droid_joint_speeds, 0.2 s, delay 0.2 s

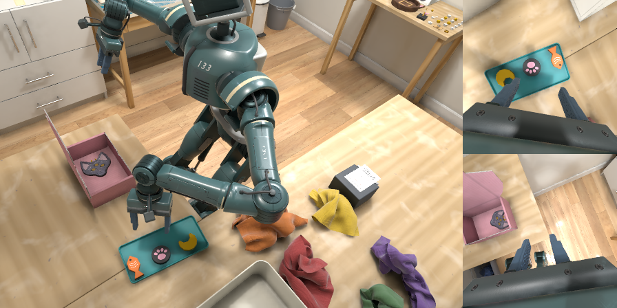R joints 87 67 -60 139 -92 102 -110, 358 -241 255, 38 0 -92, -2 -100 0, 39. L joints 76 68 -78 116 -108 95 -78, 425 341 121, 13 20 -97, 82 -57 0, 78. Torso joints 348. Base. Camera 529 787 985, -39 -51 -76, -86 51 10

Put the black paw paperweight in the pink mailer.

[0.00, 0.00, 0.00, 0.00, 0.00, 0.00, 0.00, 0.65, -0.06, 0.04, -0.03, -0.03, -0.06, -0.09, -0.01, 0.29, 0.000, 0.000, 0.000, 0.00]
